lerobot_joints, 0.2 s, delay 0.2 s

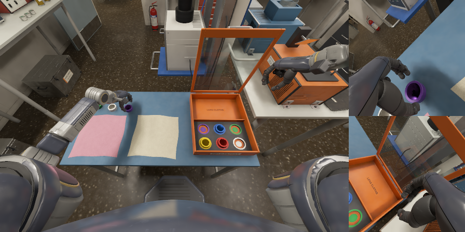R joints 75 72 -54 92 82 -90 -19, 477 -382 302, 0 0 -100, 89 46 0, 22, tips 15 28 124, 23 65 125, 6 65 125, -10 40 66, -22 39 59. L joints 62 53 -86 79 49 -50 6, 569 287 43, 0 0 -100, -98 21 0, 61, tips 15 -9 124, 24 -85 126, 7 -85 125, -10 -40 66, -21 -39 59. Torso joints 618. Base. Head 0 58. Camera 102 0 665, 53 0 -85, 0 -100 0
{"right_j1.pos": 74.6, "right_j2.pos": 71.8, "right_j3.pos": -54.1, "right_j4.pos": 91.9, "right_j5.pos": 82.5, "right_j6.pos": -89.6, "right_j7.pos": -18.9, "right_grip.pos": 23, "right_thumb_x.pos": 15.5, "right_thumb_y.pos": 27.9, "right_thumb_z.pos": 124.4, "right_index_x.pos": 23.2, "right_index_y.pos": 65.3, "right_index_z.pos": 125.1, "right_middle_x.pos": 6.3, "right_middle_y.pos": 65.0, "right_middle_z.pos": 125.0, "right_ring_x.pos": -10.1, "right_ring_y.pos": 40.4, "right_ring_z.pos": 65.7, "right_little_x.pos": -21.8, "right_little_y.pos": 39.2, "right_little_z.pos": 59.3, "left_j1.pos": 61.7, "left_j2.pos": 52.9, "left_j3.pos": -85.7, "left_j4.pos": 78.9, "left_j5.pos": 49.3, "left_j6.pos": -49.6, "left_j7.pos": 5.9, "left_grip.pos": 64, "left_thumb_x.pos": 15.2, "left_thumb_y.pos": -8.6, "left_thumb_z.pos": 124.3, "left_index_x.pos": 23.6, "left_index_y.pos": -84.6, "left_index_z.pos": 125.6, "left_middle_x.pos": 6.7, "left_middle_y.pos": -84.6, "left_middle_z.pos": 125.0, "left_ring_x.pos": -9.9, "left_ring_y.pos": -40.2, "left_ring_z.pos": 66.1, "left_little_x.pos": -21.3, "left_little_y.pos": -39.2, "left_little_z.pos": 59.4, "t1.pos": 618.0, "forward.pos": 0.0, "left.pos": 0.0, "turn_left.pos": 0.0, "pan.pos": 0.0, "tilt.pos": 57.9}

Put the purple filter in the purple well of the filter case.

{"right_j1.pos": 74.7, "right_j2.pos": 71.8, "right_j3.pos": -54.0, "right_j4.pos": 91.9, "right_j5.pos": 82.5, "right_j6.pos": -89.6, "right_j7.pos": -18.9, "right_grip.pos": 23, "right_thumb_x.pos": 15.4, "right_thumb_y.pos": 27.5, "right_thumb_z.pos": 124.6, "right_index_x.pos": 23.3, "right_index_y.pos": 65.4, "right_index_z.pos": 125.1, "right_middle_x.pos": 6.3, "right_middle_y.pos": 65.2, "right_middle_z.pos": 125.0, "right_ring_x.pos": -10.2, "right_ring_y.pos": 40.4, "right_ring_z.pos": 65.8, "right_little_x.pos": -21.5, "right_little_y.pos": 39.3, "right_little_z.pos": 59.4, "left_j1.pos": 61.0, "left_j2.pos": 50.6, "left_j3.pos": -86.3, "left_j4.pos": 75.7, "left_j5.pos": 48.2, "left_j6.pos": -46.5, "left_j7.pos": 4.4, "left_grip.pos": 64, "left_thumb_x.pos": 15.3, "left_thumb_y.pos": -8.0, "left_thumb_z.pos": 124.3, "left_index_x.pos": 23.6, "left_index_y.pos": -85.0, "left_index_z.pos": 125.5, "left_middle_x.pos": 6.6, "left_middle_y.pos": -85.0, "left_middle_z.pos": 125.1, "left_ring_x.pos": -10.0, "left_ring_y.pos": -40.1, "left_ring_z.pos": 66.0, "left_little_x.pos": -20.7, "left_little_y.pos": -38.9, "left_little_z.pos": 59.9, "t1.pos": 618.0, "forward.pos": -0.2, "left.pos": 0.2, "turn_left.pos": 0.0, "pan.pos": 0.0, "tilt.pos": 57.9}
